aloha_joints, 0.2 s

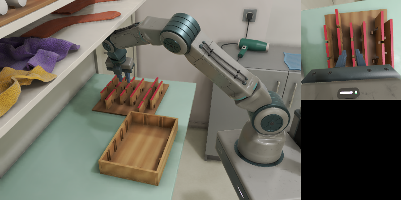R joints 13 45 -40 79 7 57 68, 503 -433 960, -16 -34 -93, -91 40 1, 26. Torso joints 477. Base. Camera 523 726 1561, -10 -84 -53, -99 12 -1
[0.225, 0.788, -0.703, 1.374, 0.131, 0.995, 1.186, 0.24, 0.477, 0.000, 0.000, 0.000]

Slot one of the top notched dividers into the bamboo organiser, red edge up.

[0.235, 0.800, -0.698, 1.419, 0.138, 0.926, 1.180, 0.24, 0.477, 0.000, 0.000, 0.000]
